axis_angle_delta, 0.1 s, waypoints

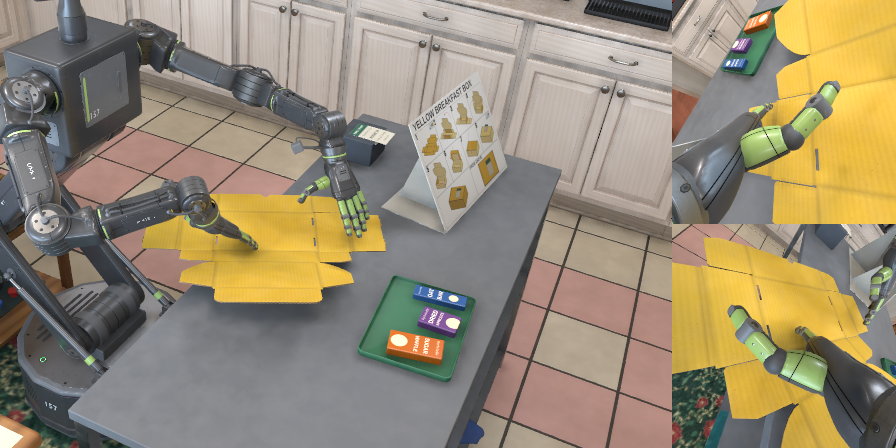R 492 -138 830, -3 -19 -98, 27 94 -19, 91, tips 116 43 47, 27 144 97, 2 155 101, -18 145 97, -38 123 85. L 657 144 858, -20 10 -97, -84 49 22, 92, tips 116 -43 47, 27 -144 97, 4 -156 99, -18 -145 97, -38 -123 85. Base. Camera 1255 -1318 1946, -30 76 -58, 90 42 8

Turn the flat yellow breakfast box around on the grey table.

right position: 0.2 -0.4 -0.6; rotation: -0.84 0.52 -0.16 2.3; gripper: 8.8; thumb: 0.0 0.0 0.1; index: 0.0 0.1 -0.1; middle: -0.7 -0.5 0.5; ring: 0.0 0.0 0.0; little: 0.1 0.0 0.0
left position: 0.9 -0.7 -2.5; rotation: 0.13 -0.90 0.42 0.8; gripper: 9.2; thumb: 0.0 0.0 0.0; index: 0.0 0.0 0.0; middle: 0.0 0.2 0.1; ring: 0.0 0.1 0.1
base: 0.0 0.0 0.0
